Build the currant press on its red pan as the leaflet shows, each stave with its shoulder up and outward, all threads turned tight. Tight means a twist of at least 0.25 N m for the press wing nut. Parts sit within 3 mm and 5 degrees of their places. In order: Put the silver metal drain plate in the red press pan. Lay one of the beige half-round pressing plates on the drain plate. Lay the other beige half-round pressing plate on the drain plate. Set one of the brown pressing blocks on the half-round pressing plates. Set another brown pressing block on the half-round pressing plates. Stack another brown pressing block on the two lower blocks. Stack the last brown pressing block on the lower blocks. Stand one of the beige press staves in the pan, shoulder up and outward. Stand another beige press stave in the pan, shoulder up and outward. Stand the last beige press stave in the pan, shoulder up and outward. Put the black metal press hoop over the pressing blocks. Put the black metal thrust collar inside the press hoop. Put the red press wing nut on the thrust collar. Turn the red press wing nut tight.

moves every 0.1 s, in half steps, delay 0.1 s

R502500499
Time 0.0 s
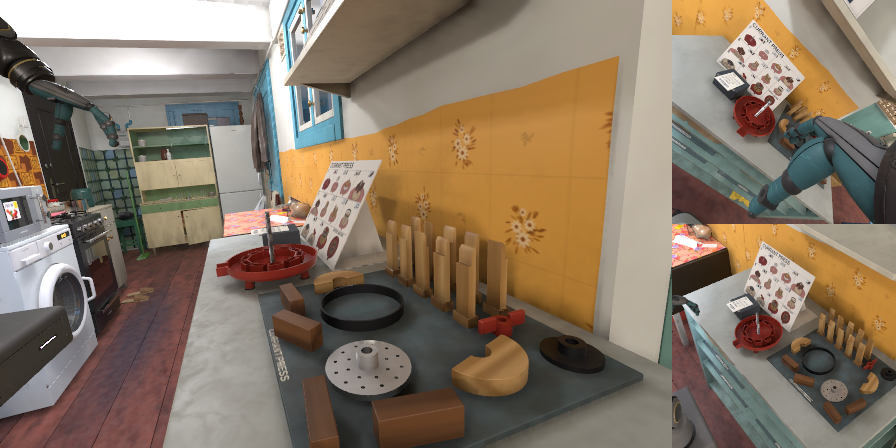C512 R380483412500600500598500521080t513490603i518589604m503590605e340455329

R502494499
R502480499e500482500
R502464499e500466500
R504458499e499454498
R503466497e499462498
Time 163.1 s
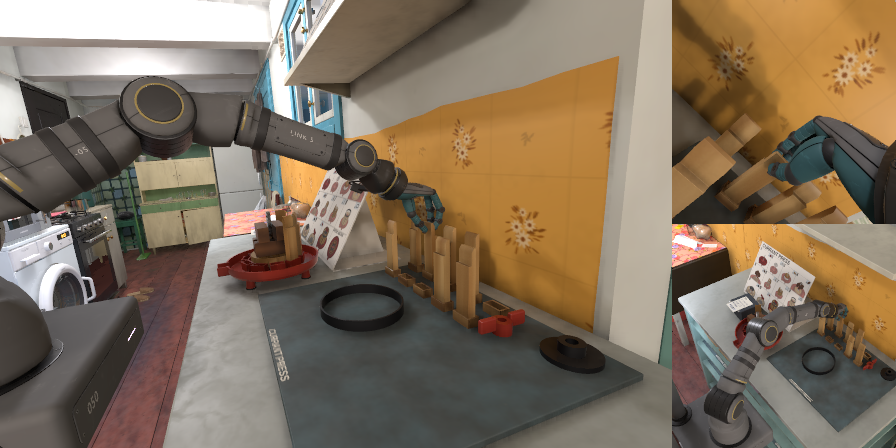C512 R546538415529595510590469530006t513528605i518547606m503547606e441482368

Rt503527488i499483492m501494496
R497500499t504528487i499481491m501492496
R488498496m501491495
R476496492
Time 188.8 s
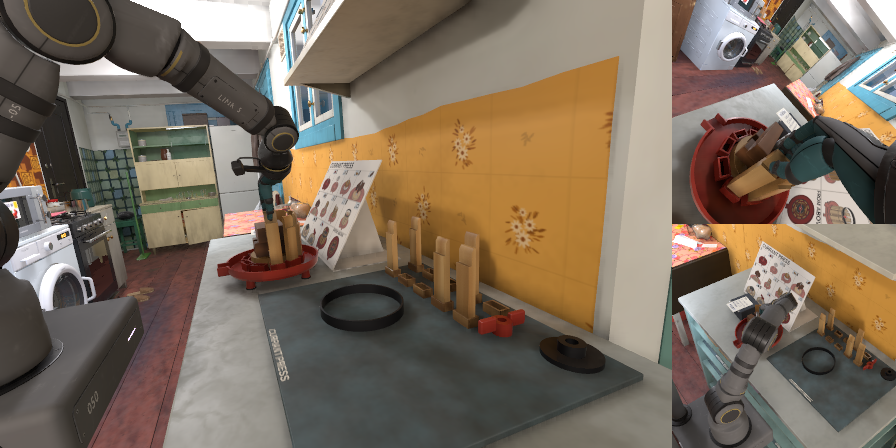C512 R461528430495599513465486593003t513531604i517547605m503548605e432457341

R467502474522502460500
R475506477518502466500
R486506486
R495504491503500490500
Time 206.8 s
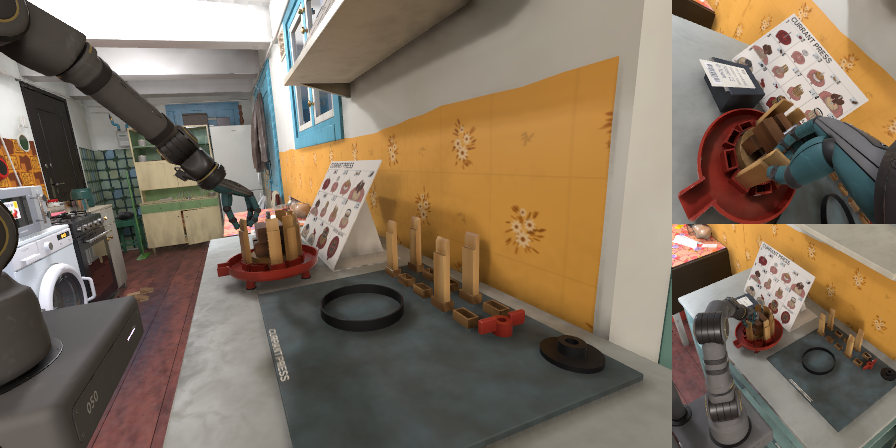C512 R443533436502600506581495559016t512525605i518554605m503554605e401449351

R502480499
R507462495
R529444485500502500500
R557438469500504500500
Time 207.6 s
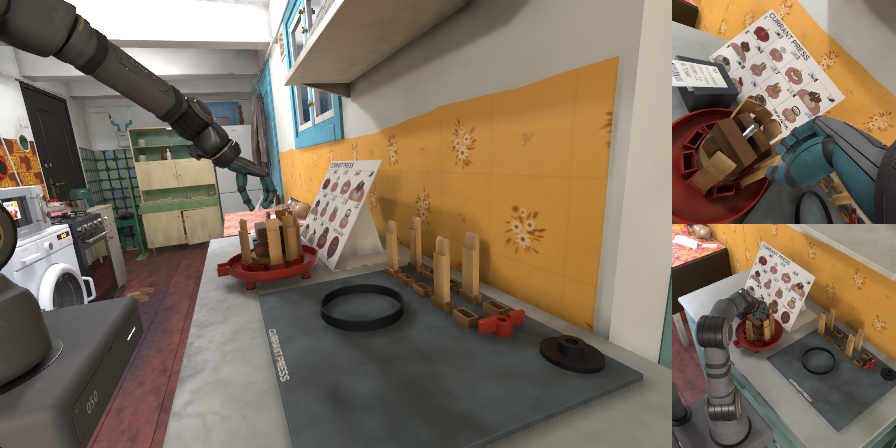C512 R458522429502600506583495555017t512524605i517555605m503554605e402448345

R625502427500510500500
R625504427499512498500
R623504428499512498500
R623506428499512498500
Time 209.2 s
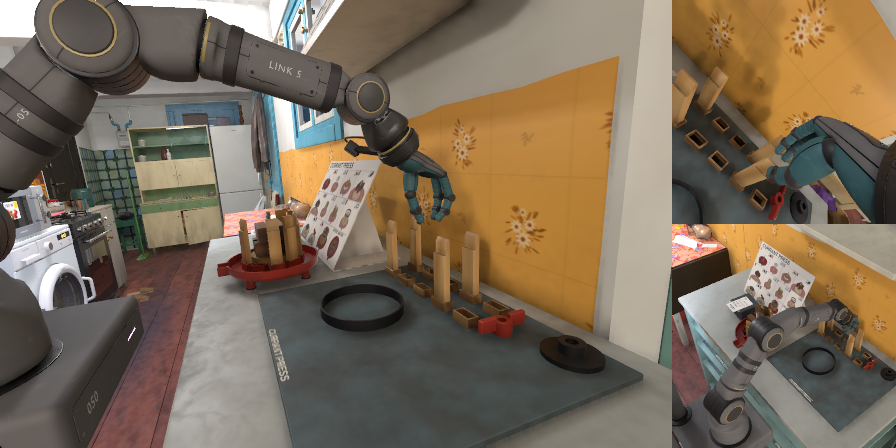C512 R539527383505600502594495533017t512524605i517555605m503554605e439464347

R519528500
hold
hold
R498500501500500500500
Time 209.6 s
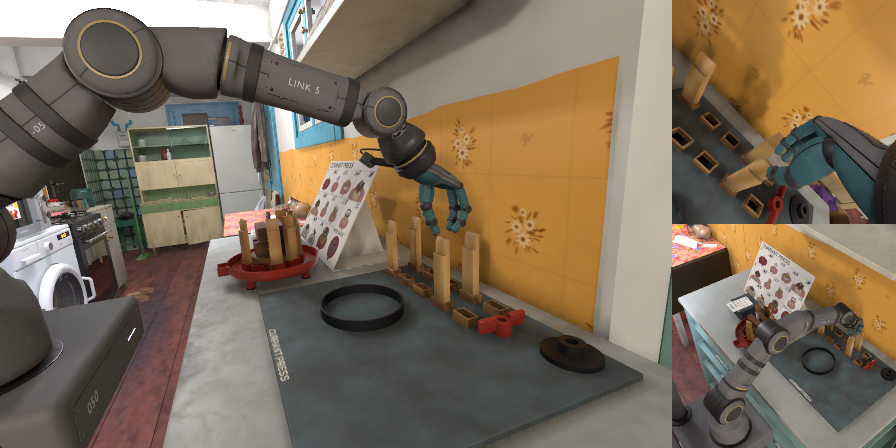C512 R543531382505600502595495532017t512524605i517555605m503554605e444470348

hold
R500502500
R500512500
R500526500
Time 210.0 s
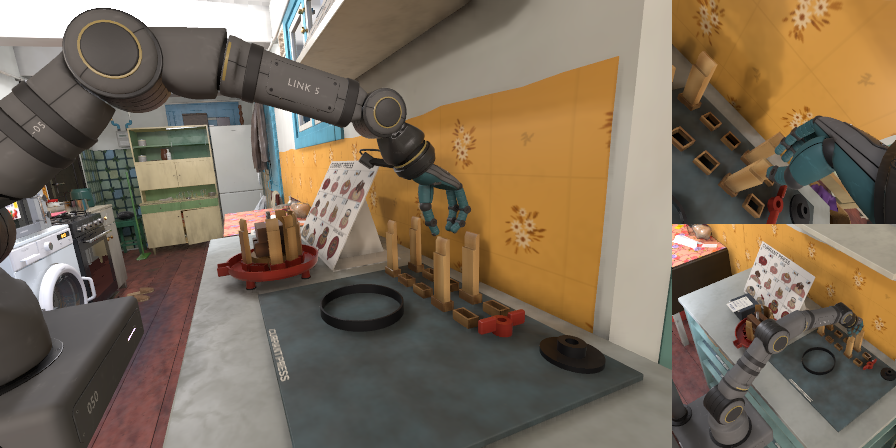C512 R543532382505600501595495532017t512524605i517555605m503554605e444470348

R498534501500502500500
R498536501
R497524499
R499514498
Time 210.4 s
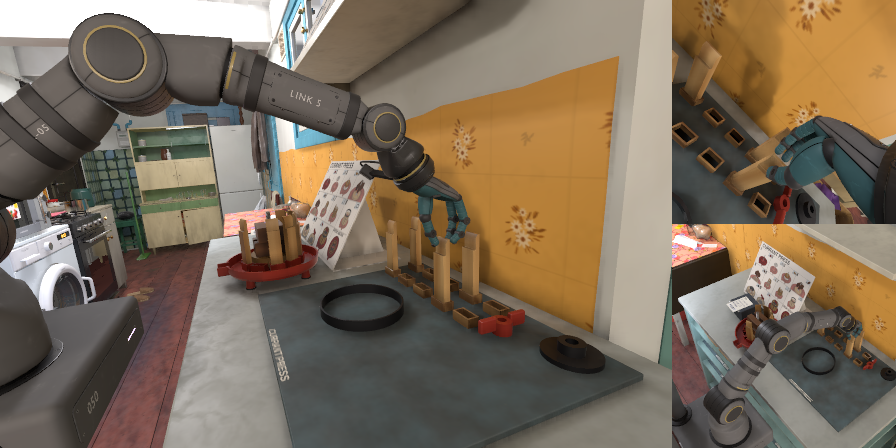C512 R543537383505600501595495531017t512524605i517555605m503554605e444471349

hold
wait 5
R498498501
hold
hold
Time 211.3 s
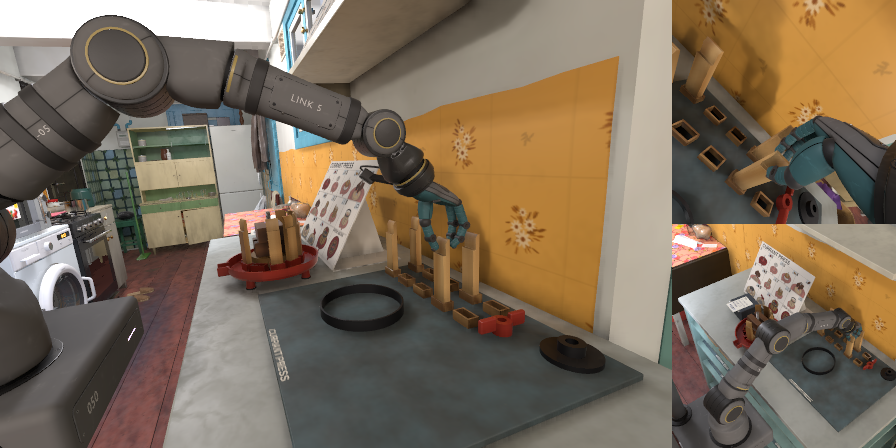C512 R543538383505600501595495531017t512524605i517555605m503554605e444471349

hold
Rt500504500i500498500m500498500
Rt500506500i500495500m500496500
hold
Rt500505500i500495500m500496500
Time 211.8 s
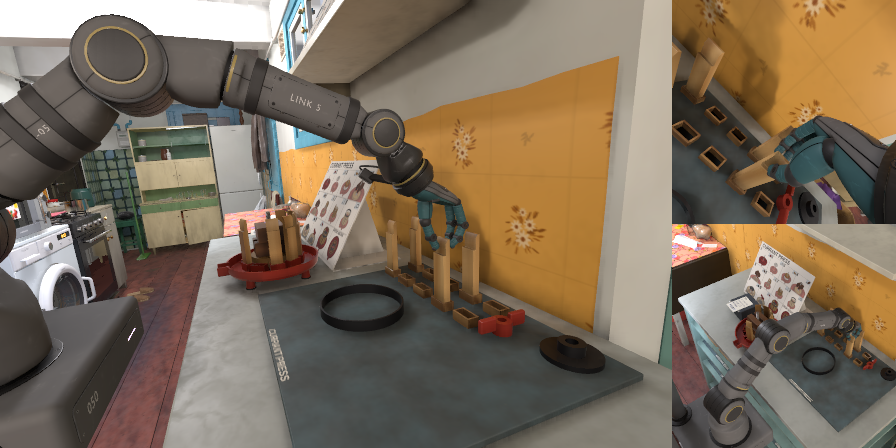C512 R543538383505600501595495531011t512528605i517552605m503552605e444471349

Rt500505500i500495500m500496500
Rt500505500i500495500m500496500
Rt500502499i500499499m501500500
Rt501506497i500497498m501499499
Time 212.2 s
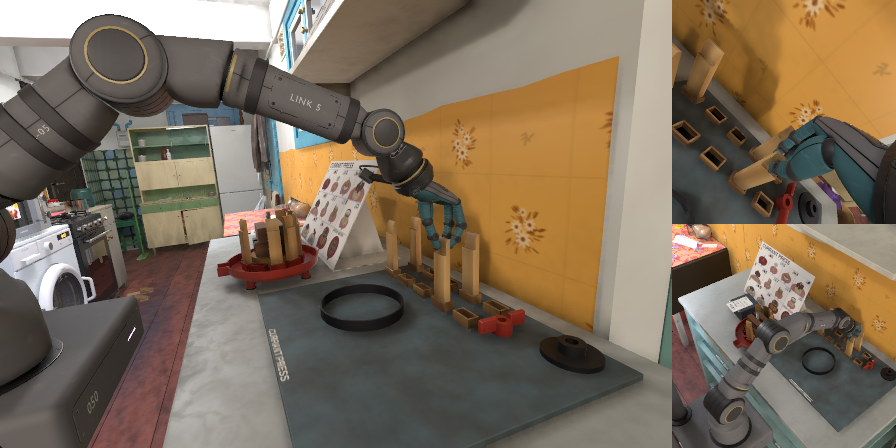C512 R543538383505600501595495531005t512531605i518548606m503548605e444471349

Rt501510496i500495498m501498499
Rt501512496i500493498m500497499
R499496498
R497484497i499493497m500496498
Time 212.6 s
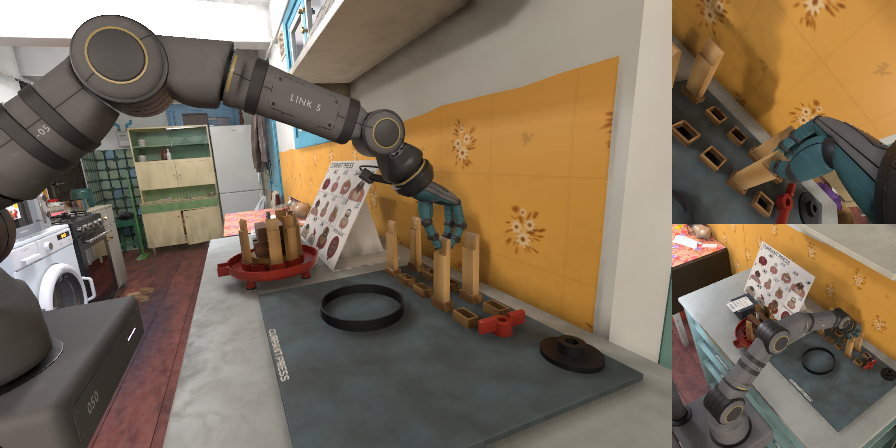C512 R543538383505600501595495531003t513532604i518548605m504549605e444471349

R489468493
R474448488
R456432480
R432422469
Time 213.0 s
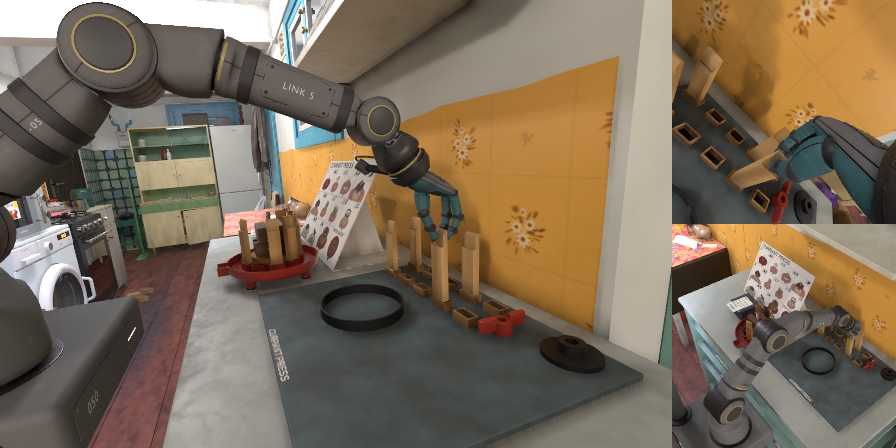C512 R540533382505600501595494531003t512532604i517548605m504549605e442468348

R408418463
R388424472498500501500
R375436490497502499500
R372460523496506499500
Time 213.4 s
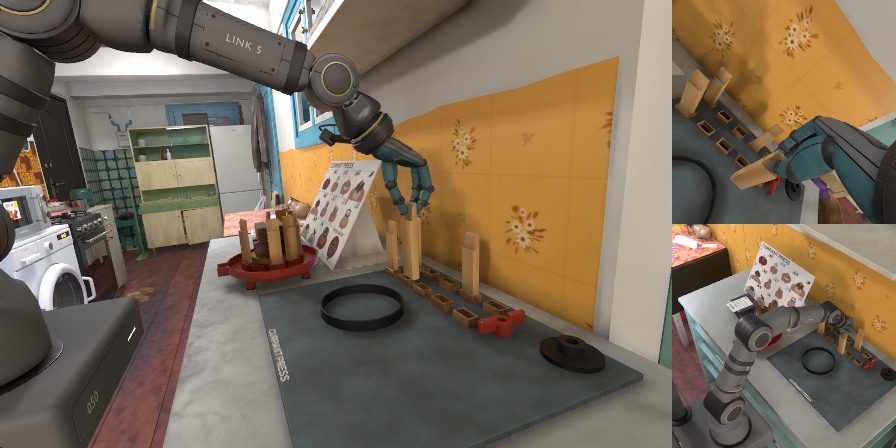C512 R522518377506600501595494531003t512532604i517548605m504549605e423453342

R373480550493510498500
R375496571491510499500
R378502580490512497500
R379504582490512497500
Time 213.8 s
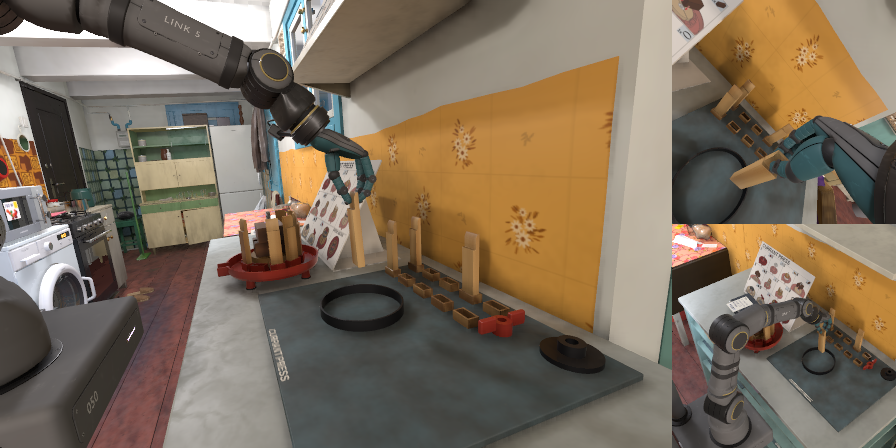C512 R504516385508600497596493527003t512532604i517548605m504549605e411448340

R379504584490512495500
R381506583492512496500
R381506581492512496500
R381506581492512496500
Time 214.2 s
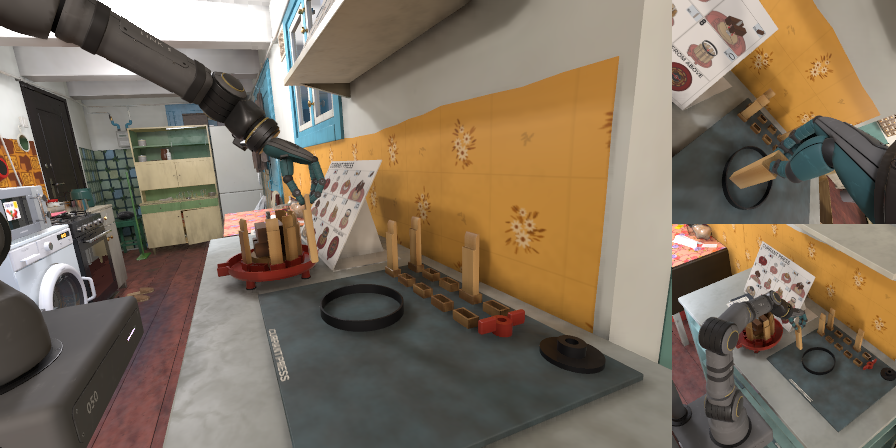C512 R481517400510599491598492519003t512532604i517548605m504549605e403447340

R381506581490512497500
R381506583490512497500
R381506583490512497500
R381506583490512497500
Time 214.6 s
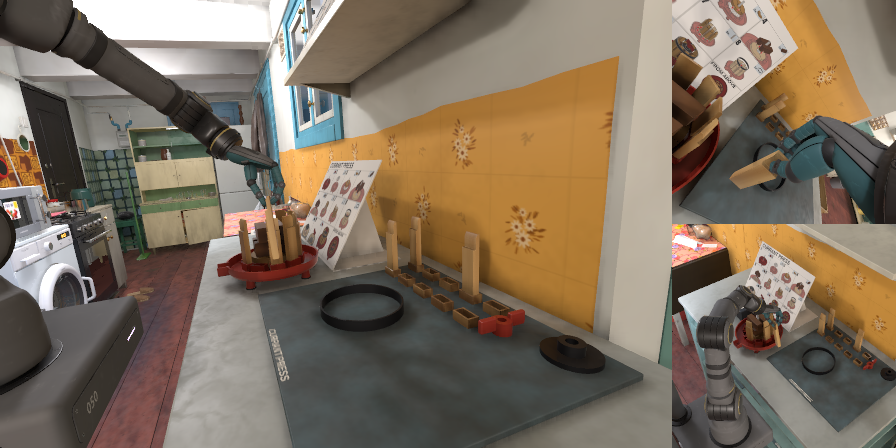C512 R463518412512598486599490514003t512532604i517548605m504549605e402447344

R381506581490512497500
R381506581491512499500
R384508584491510499500
R401512595491510499500
